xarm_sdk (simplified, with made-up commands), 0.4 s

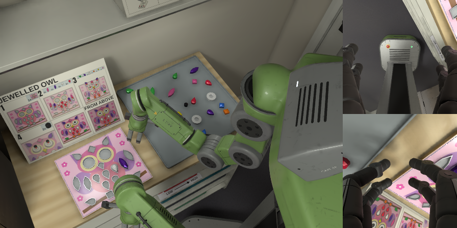R 448 -354 55, 14 0 -99, 6 100 1, 29, tips 18 -22 147, 18 23 147, -18 22 146, -18 -22 147. L 389 6 136, 0 0 -100, 0 -100 0, 126, tips 18 74 147, 18 -74 147, -18 -74 147, -18 74 147. Base. Camera 291 284 1224, 2 -54 -84, -99 -11 5
right.set_servo_cartesian([448.1, -354.3, 54.9, 179.6, 8.2, 176.7])
right.set_gripper_position(194)
right.move_thumb(18.3, -22.2, 146.5)
right.move_index(18.4, 22.5, 146.6)
right.move_middle(-18.4, 22.4, 146.2)
right.move_ring(-18.4, -22.1, 146.5)
left.set_servo_cartesian([388.6, 6.0, 135.6, -180.0, 0.1, 0.0])
left.set_gripper_position(850)
left.move_thumb(18.4, 74.0, 146.6)
left.move_index(18.4, -74.1, 146.5)
left.move_middle(-18.4, -74.1, 146.5)
left.move_ring(-18.4, 74.1, 146.5)
base.move(0.0, 0.0, 0.0)

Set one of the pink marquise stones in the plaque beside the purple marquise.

right.set_servo_cartesian([405.5, -455.7, 53.7, 180.4, 4.9, 198.0])
right.set_gripper_position(197)
right.move_thumb(18.3, -23.0, 146.9)
right.move_middle(-18.4, 21.6, 146.3)
right.move_ring(-18.4, -22.2, 146.5)
left.set_servo_cartesian([388.7, 5.9, 135.6, -180.0, 0.1, 0.0])
base.move(0.0, 0.2, 0.0)
